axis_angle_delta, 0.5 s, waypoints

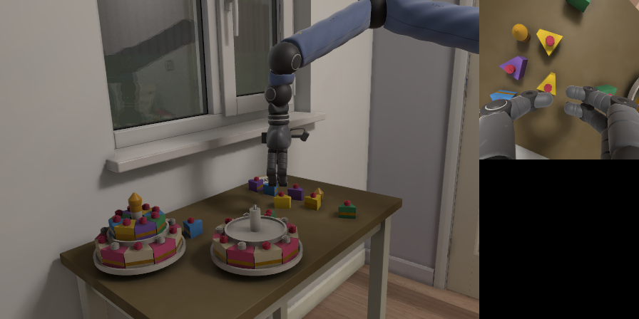R 742 -295 80, -1 4 -100, -2 100 4, 19, tips 0 -22 159, 15 20 160, -15 20 160. Base. Camera 595 790 441, 23 -94 -25, -97 -23 -4

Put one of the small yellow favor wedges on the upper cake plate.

position: -0.1 -2.6 -1.8; rotation: -0.19 -0.06 0.98 3.9; gripper: 1.9; thumb: 0.0 0.0 0.0; index: 0.0 0.0 0.0
base: 0.0 0.0 0.0
